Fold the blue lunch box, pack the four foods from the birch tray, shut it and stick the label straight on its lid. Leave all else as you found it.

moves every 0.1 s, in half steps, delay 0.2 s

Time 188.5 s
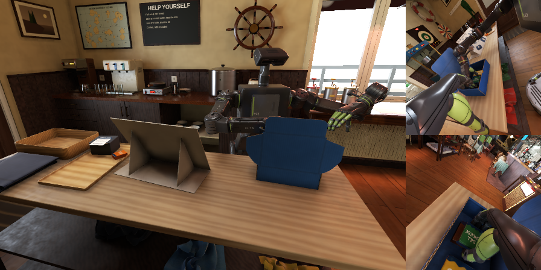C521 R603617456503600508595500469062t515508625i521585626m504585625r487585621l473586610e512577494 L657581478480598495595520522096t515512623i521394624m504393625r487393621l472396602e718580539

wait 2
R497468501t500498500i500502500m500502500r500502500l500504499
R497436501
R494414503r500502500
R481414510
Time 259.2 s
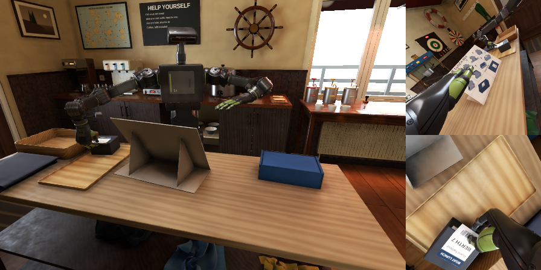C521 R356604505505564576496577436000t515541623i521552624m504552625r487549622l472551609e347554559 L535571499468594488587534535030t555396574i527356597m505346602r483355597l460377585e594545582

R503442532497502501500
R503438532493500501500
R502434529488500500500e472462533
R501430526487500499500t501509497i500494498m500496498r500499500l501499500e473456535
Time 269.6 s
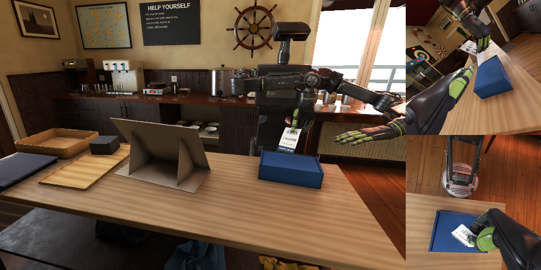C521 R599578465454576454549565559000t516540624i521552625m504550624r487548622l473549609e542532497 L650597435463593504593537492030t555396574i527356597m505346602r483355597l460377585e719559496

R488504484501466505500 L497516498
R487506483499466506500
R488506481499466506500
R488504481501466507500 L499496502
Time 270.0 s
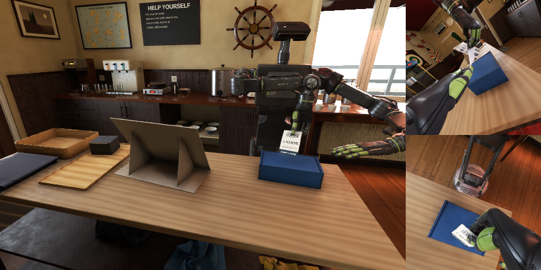C521 R597580459465574443527566570000t516540624i521552625m504550624r487548622l473549609e542531498 L649604433463593506592538486030t555396574i527356597m505346602r483355597l460377585e714562493

R489504482501470505500
R492502491501482503500
hold
hold
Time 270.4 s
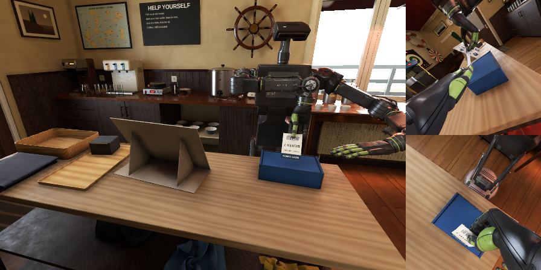C521 R595581456473574438512566574000t516540624i521552625m504550624r487548622l473549609e542531498 L649604433463593506592538487030t555396574i527356597m505346602r483355597l460377585e714562493

hold
hold
hold
hold
hold
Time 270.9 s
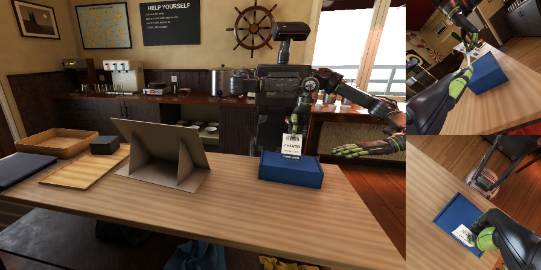C521 R595581456473574438512566574000t516540624i521552625m504550624r487548622l473549609e541531498 L649604433463593506592538487030t555396574i527356597m505346602r483355597l460377585e714562493

Rt501509497
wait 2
R497522501503496499500
R496544500504494498500
R499546506
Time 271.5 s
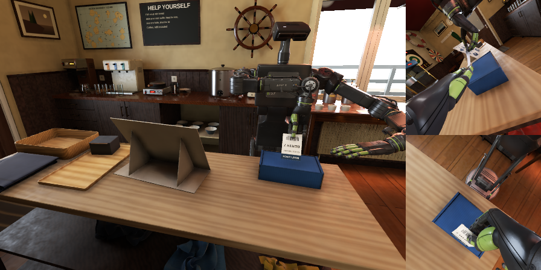C521 R595585456474575439511565575000t516540624i521552625m504550624r487548622l473549609e541532498 L649604433463593506592538487030t555396574i527356597m505346602r483355597l460377585e714562493

R503536515 L493498505
R505530524 L467504513
R506528529497498501500 L439514523
R506528526 L430524527
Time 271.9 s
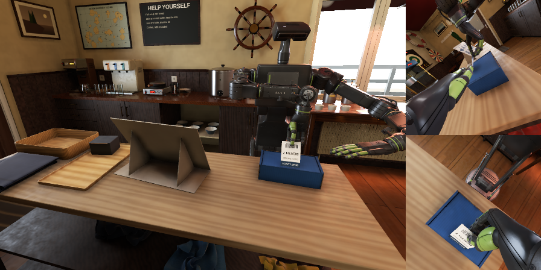C521 R596593459475575439511565575000t516540624i521552625m504550624r487548622l473549609e541538498 L644605434463593506592538487030t555396574i527356597m505346602r483355597l460377585e714563493

R505530524497500501500e502512501 L433530524
R504534521e502512501 L440534521
R504532516497500501500 L445532519
R503518511 L464518514
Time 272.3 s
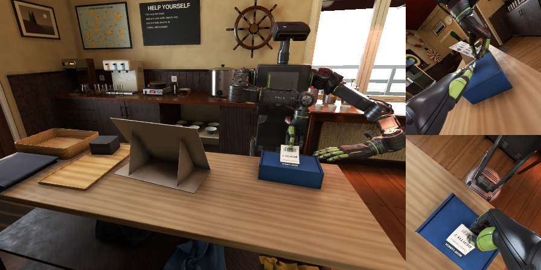C521 R597599463475574437510567574000t516540624i521552625m504550624r487548622l473549609e541541498 L632612439463593506592537487030t555396574i527356597m505346602r483355597l460377585e710568493

hold
R498498503 L498498503
hold
hold
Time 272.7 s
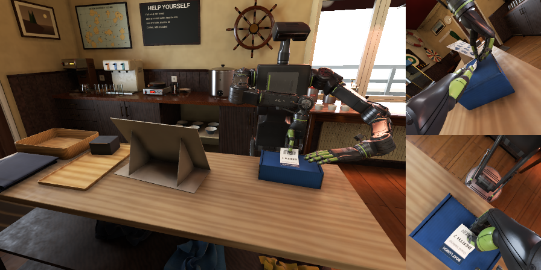C521 R598602464474573437510567573000t516540624i521552625m504550624r487548622l473549609e541542499 L627614440463593506592538487030t555396574i527356597m505346602r483355597l460377585e708569493

hold
hold
L498496503
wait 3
L476506509
L454516515e480508491
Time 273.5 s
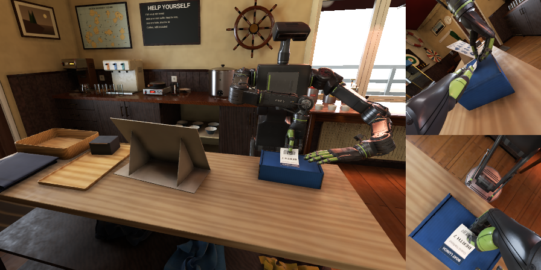C521 R598602464475573437510567573000t516540624i521552625m504550624r487548622l473549609e541542499 L627614440463593506592538487030t555396574i527356597m505346602r483355597l460377585e708570493

L447522520
L453520517
L469522514
L486522508
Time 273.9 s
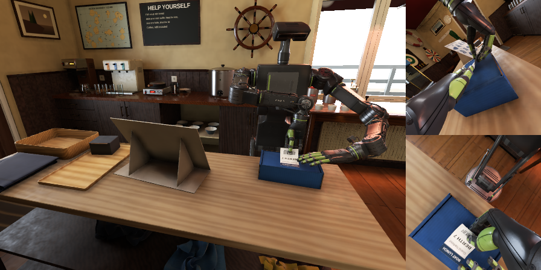C521 R598602464475573437510567573000t516540624i521552625m504550624r487548622l473549609e541542499 L617619443463593506592538487030t555396574i527356597m505346602r483355597l460377585e704572491

L494524503
L496522502
L497518505i500501500m499501501
Li500501501r499502502
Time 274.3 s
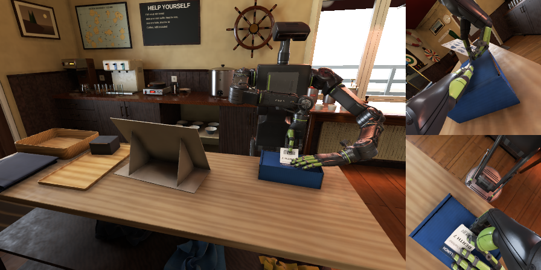C521 R598602464474573437510567573000t516540624i521552625m504550624r487548622l473549609e541542499 L615623444462592506591539487032t555396574i527355595m505345600r483354596l460377585e701575492

L498510503i500503503
Li501502503m499504504
Rt501507498i499497499m500496498 Li501503504m499504505l500501502
Rt500502499i500499499m500499499 Lm499505506
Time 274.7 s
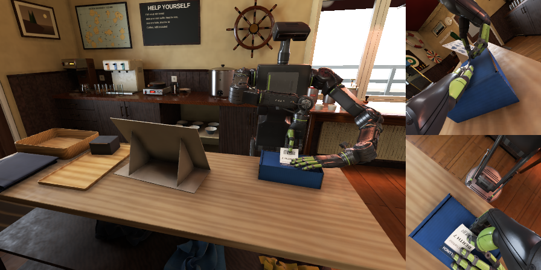C521 R598602464475573437510567573000t516540624i521552625m504550624r487548622l473549609e541542499 L615624444460591505590540487033t555396574i527354594m505344599r482353595l460377584e701575492

Rt500499500i500501500m500501500r500501500l500501500 Li500505505m499504505r499502504
Rt500497500i500503500m500503500r500504500l500504500 Li500505506m499506506
Rt500495500i500505500m500505500r500506500l500505500 Lm498506507r499504505l500502502
Rt500490500i500512500m500512500r500513500l500516500 Lm498506507r500502503l500503503
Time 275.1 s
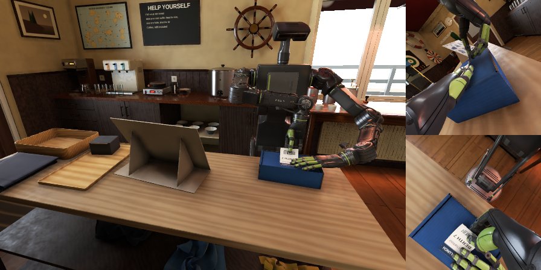C521 R598602464475573437510567573000t516539624i521553625m504551625r487548622l473549609e541542499 L615623444460591505590541487032t555396574i527355594m505344599r482353595l460377585e701576492

Rt499493500i500513500 Li500505506l500502502
Ri500511500m500508501r500509500 Lm498506507r500502503l501500500
Ri500508500r500506500l500504500 Li501505506r500503503
Lm498507507
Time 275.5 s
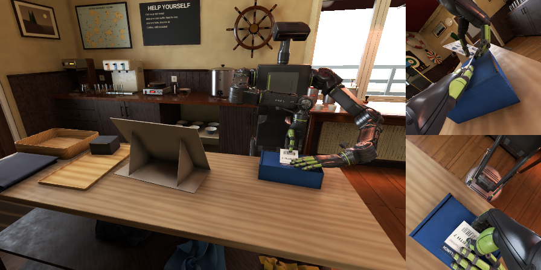C521 R598602463475573436510567573019t515530624i521565625m504563625r487561622l473565609e541542499 L615623444459591505590541486031t555396574i527355596m505345600r482354596l460378586e701576492

Rr500502500 Lr500504504
Ri500502501 Li500505505r499503503
Ri500501501 Lm498506506l499500499
R501496510i500497500 Lm498506506r500502501
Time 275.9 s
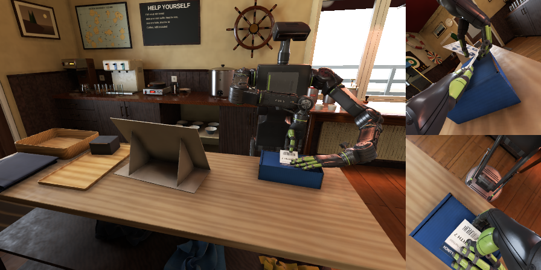C521 R598602463475573436510567573022t515530624i521569625m504564626r487564622l473566609e541542499 L615623444459591505590542486030t555396574i527357597m505347602r482356598l461378586e701576492

R504496514i500495500 Lm498506506r500502501
R504496514 Lr500502501
R502498513 Li500503503m498506507r500502500
R502498513 Lr500501499
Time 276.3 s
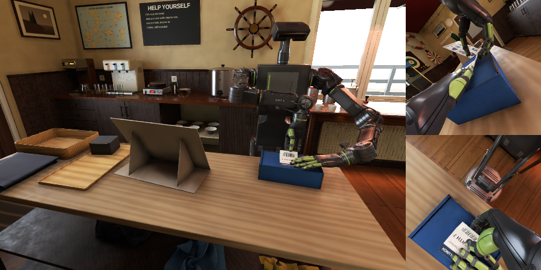C521 R598601466474573436510567573020t515530624i521565625m504564625r487564622l473566609e541542499 L615623444459591505590542486029t555396574i527358598m504347602r482356599l460378585e701576492

R503496515 Li500503503m498506507r500501499
R506494522 Lr501502500
R506492529 Lm498507507r500499498
R497484537 Lr500498497
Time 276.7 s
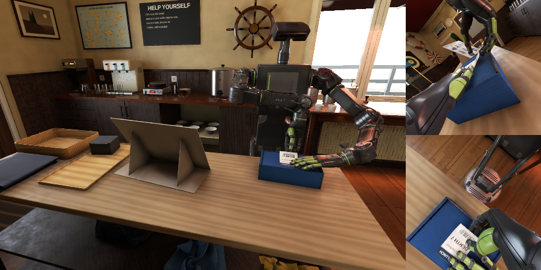C521 R599601468474573437510567573019t515530624i521564625m504564625r487564622l473566609e541542499 L615623444459591506590541486030t555396574i527357597m504346601r482355596l460378585e701576492

R484472544 Lr501502502
R467462546 Lm498508508r500500501l500499500
R450456547 Lm498508509r500499501
R433450545 Li499504505r500501503l500500501
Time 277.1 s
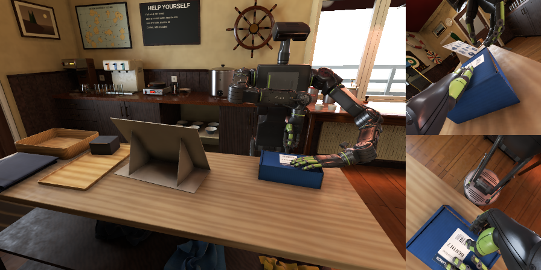C521 R598597476475573436510567573019t515530624i521564625m504564625r487564622l473566609e537540500 L615623444459591506590541486031t555396574i527356596m504346600r482355595l460377585e701576492

R428452542
R451468525 Lm498509509r500501502
Lm498509509r500501502
Lr500502502
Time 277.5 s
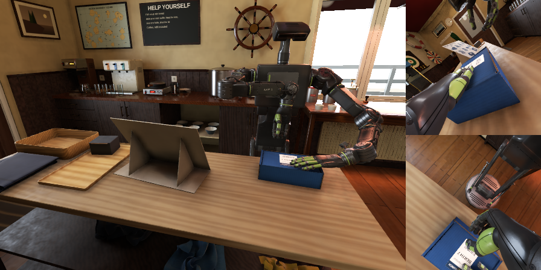C521 R584587486475573436510568573019t515530624i521564625m504564625r487564622l473566609e524536504 L615623444459591506590541486030t555396574i527356597m504346601r482354596l460377585e701576492

R500500500 Li500504504m499509509
L501508503
L501492503
L501476505r501502502
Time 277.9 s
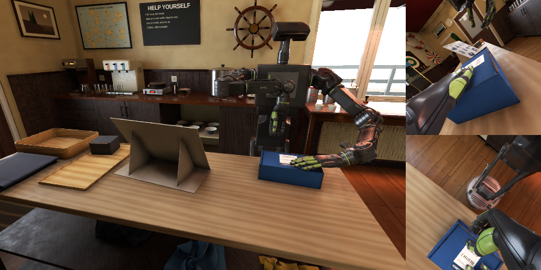C521 R584587485475573436510567573019t515530624i521564625m504564625r487564622l473566609e524535504 L615623444459591506590541486030t555396574i527357597m504347602r482355597l460377585e701576492

L494470527m499507508r500500501
L487474550i500498498m500504504r500499500
L484486569i500497497m501497497r500499499e531490515
L482496572i500497496m501494494
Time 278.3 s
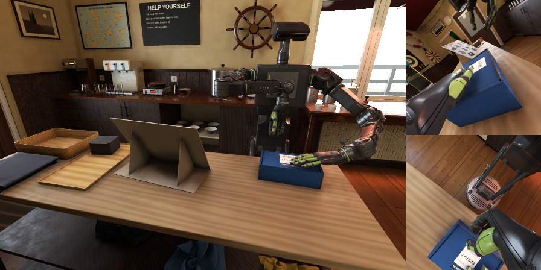C521 R584587485474573437510567573019t515530624i521564625m504564625r487564622l473566609e524535504 L614619448462592506591538487024t555396574i526360601m503354610r482355598l460377585e705573493

L484510556t500499500m501493493
L489520535i500499499m501495495
L496526516
L499526506
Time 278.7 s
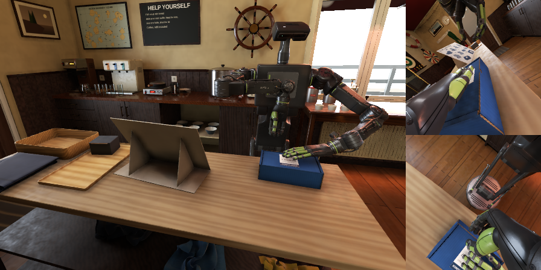C521 R584587486475573436510567573019t515530624i521564625m504564625r487564622l473566609e524535504 L611619460463593505592538487029t556396574i527357597m504348604r482355597l460377585e709573497

L499516502t501500500m500499499
Lm499500500
Lr499502503l501503503
Lt498500500l501503503
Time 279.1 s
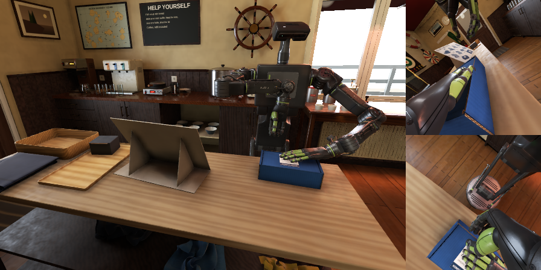C521 R584587485474573436510567573019t515530624i521564625m504564625r487564622l473566609e524535504 L611623461461592505591539487032t556396574i526355595m505344599r483353595l460377585e709575498

R497496505501502498500t500493500i500506500m500506500r500506500l500507500 L499498502t500500501i500502502r500503504l501502502
R483482525501510498500t500482500i500518500m500517500r500518500l499518500 L499470502m499502502l500500499
R468468544500518500500t500471500i500529500m500527500r500527500l499527498e472466512 L503438502t501500500i501502502m500504503r500503503
R462460554499522502500t501467500i500532500m500533500r500530501l498529494e469446517 L529426498m500502502
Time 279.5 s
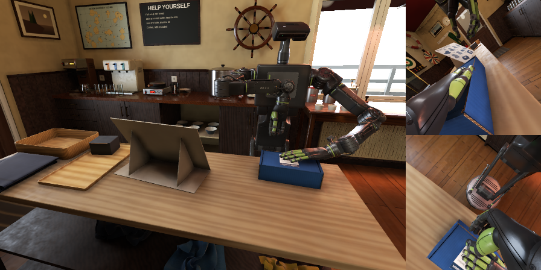C521 R583585487473573438513567573032t515524624i521570626m504570626r487571622l472573610e522535505 L611621461462592506591539487031t556396575i526357597m504345600r482355598l460378586e709575498

R463460557500524500500t500474499i500523499m500527500r500523500l500521493e468454521 L558436492i500499500r500499499l500499500
R464460555500524500500t500484498m500516499r500513499l501511495 L576446488
R465462549500522500500i500505498r500508499l501505498 L581446487
R476476530500514500500i500503499 L581448487i500499499l500501500e542458519
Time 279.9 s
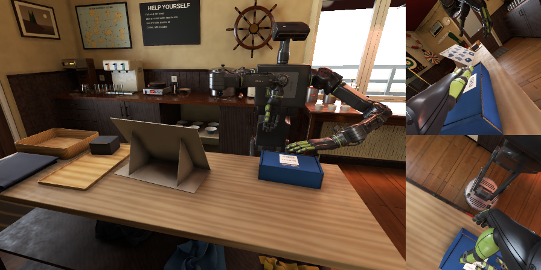C521 R575578498464573442523567570096t515492624i521602625m504603626r487601623l471602604e515525510 L619609460463593505592538487030t556396574i527356597m504347602r482356598l460376584e718566499

L579448487i500499498e538454517
L579448487
L576452488l500501501
L548468493i500499498l500498497
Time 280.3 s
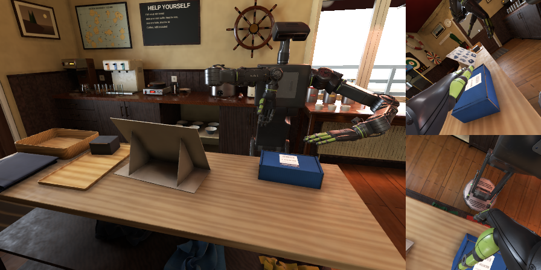C521 R571574503459573445529567568096t515487623i521605624m504606625r487607622l472603603e513524512 L639597456463593505592538486029t556396574i527357598m504347602r482355598l461379588e727557504

hold
hold
hold
Li500498497l499498497
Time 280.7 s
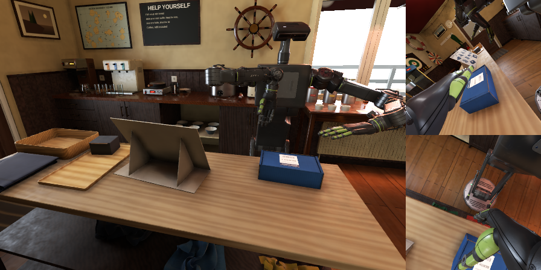C521 R572574503459573445529567568096t515487623i521605624m504606625r487607622l472603603e513524512 L646593455463593505592538486029t556396574i526358599m504347602r482355598l461379588e729554506

hold
hold
hold
hold
